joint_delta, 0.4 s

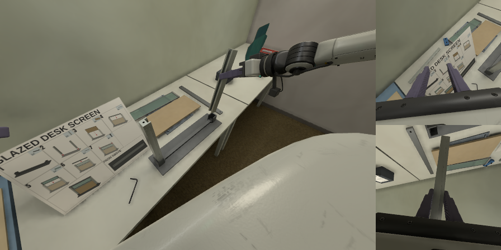R joints 9 118 -29 121 -118 7 -115, 517 -421 301, 82 15 -55, -2 97 24, 27. L joints 66 74 -39 124 -98 79 24, 493 285 359, 61 -24 -75, -38 -93 0, 50. Torso joints 399. Base. Head -28 50. Camera 138 -36 583, 57 -30 -77, -47 -88 0

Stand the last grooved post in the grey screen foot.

R482472485479405440404473 B500500500
